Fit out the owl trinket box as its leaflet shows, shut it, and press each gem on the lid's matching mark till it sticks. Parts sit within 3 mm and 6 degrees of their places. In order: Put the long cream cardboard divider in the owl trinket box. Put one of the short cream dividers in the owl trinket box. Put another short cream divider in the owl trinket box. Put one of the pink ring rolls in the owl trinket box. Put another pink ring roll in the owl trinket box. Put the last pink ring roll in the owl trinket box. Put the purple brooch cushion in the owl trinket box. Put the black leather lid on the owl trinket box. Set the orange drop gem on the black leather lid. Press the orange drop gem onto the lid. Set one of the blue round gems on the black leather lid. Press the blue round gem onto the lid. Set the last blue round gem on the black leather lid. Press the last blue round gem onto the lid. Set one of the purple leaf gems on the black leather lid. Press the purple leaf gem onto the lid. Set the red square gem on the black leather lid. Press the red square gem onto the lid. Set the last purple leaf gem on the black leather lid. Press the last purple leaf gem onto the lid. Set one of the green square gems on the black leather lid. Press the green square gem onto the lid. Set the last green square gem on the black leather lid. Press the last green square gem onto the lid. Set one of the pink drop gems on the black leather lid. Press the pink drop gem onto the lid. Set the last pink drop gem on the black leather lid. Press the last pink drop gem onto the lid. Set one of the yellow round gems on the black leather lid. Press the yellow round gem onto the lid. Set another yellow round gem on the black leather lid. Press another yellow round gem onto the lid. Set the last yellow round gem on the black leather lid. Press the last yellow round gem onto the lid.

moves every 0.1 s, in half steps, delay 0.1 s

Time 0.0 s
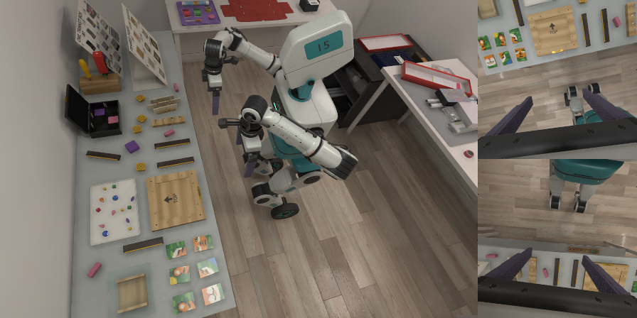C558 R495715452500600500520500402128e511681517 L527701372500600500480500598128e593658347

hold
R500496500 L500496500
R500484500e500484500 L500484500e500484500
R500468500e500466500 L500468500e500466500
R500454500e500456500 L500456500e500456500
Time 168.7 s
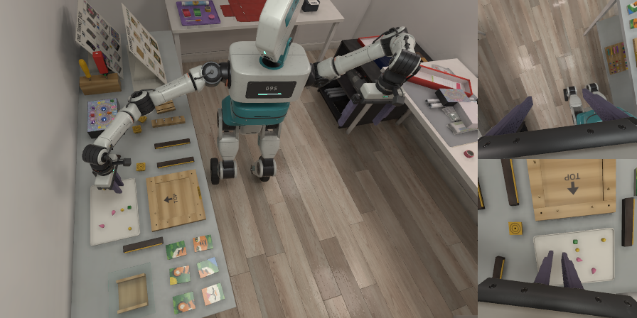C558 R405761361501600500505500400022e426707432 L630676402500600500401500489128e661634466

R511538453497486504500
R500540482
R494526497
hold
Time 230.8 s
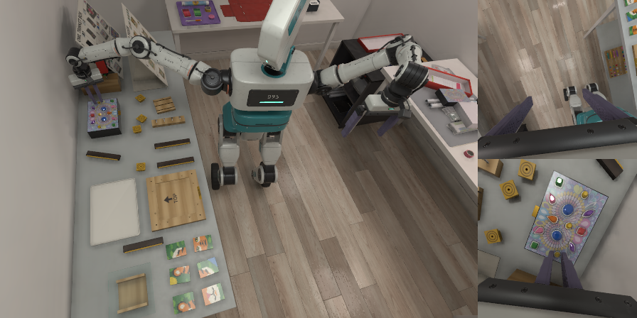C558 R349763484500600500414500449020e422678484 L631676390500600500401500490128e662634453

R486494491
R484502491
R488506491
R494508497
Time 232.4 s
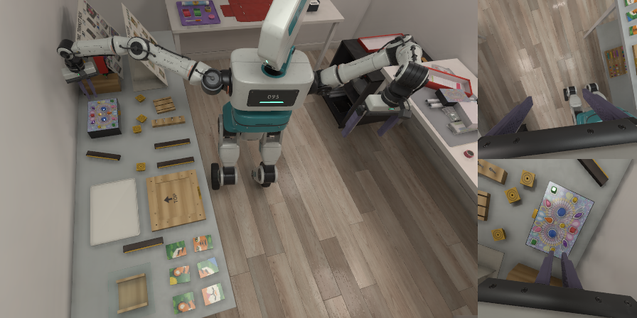C558 R347753482500600500414500449020e421676480 L631676390500600500401500490128e662634453

hold
R506472499498502501540
R514446497498502501540
R517444498500500500540
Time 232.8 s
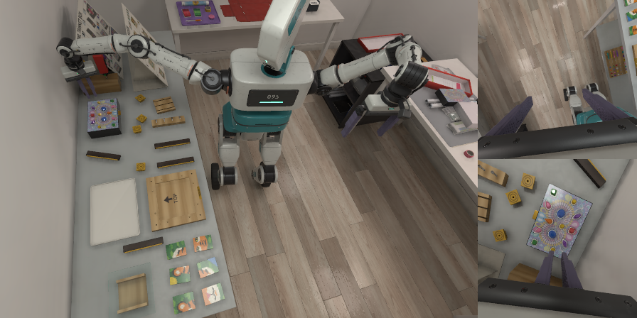C558 R347749482500600500414500450020e422674481 L631676390500600500401500490128e662634453

R513460495500500500540
R507480496500500500540
R502494499500500500540
R500500500499500498532
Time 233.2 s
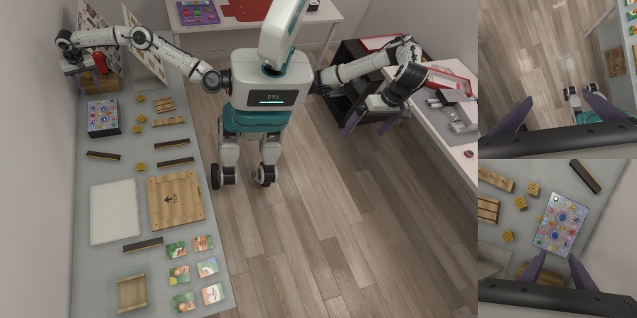C558 R350742481499600500414499449060e425666483 L631676390500600500401500490128e662634453

hold
hold
hold
hold
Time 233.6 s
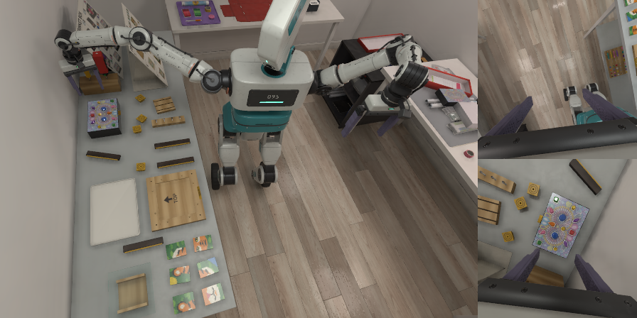C558 R350742481500600500414500450090e424667483 L631676390500600500401500490128e662634453

hold
hold
hold
hold
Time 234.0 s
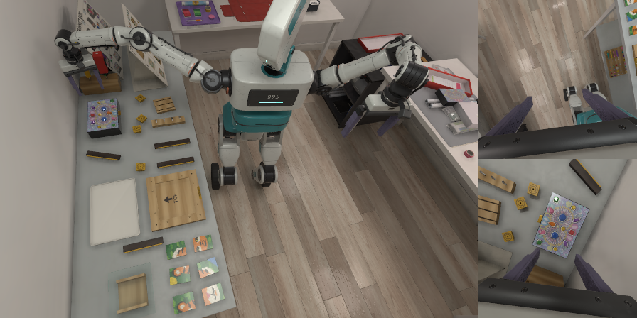C558 R350742481500600500414500450090e424667483 L631676390500600500401500490128e662634453

hold
hold
hold
hold
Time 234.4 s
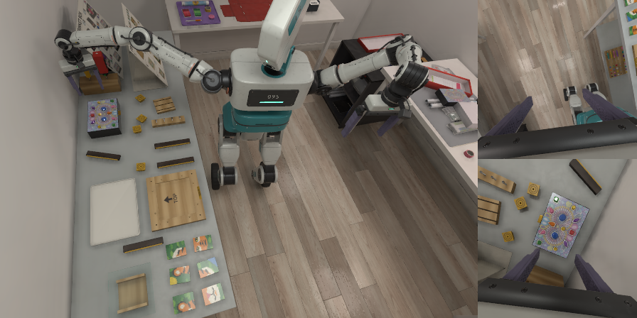C558 R350742481500600500414500450090e424667483 L631676390500600500401500490128e662634453

done
